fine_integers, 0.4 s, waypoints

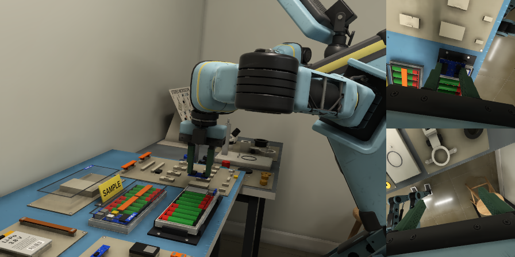R 305 -545 205, 0 0 -100, 0 -100 0, 110. L 401 317 69, 0 0 -100, -99 -14 0, 36. Base. Camera 81 1151 341, 38 -91 -18, -91 -40 9
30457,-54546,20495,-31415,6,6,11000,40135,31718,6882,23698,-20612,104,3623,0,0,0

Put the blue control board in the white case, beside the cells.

30477,-54569,20488,-31418,7,11,11000,39385,33927,5007,23708,-20626,38,2785,11,-2,-2
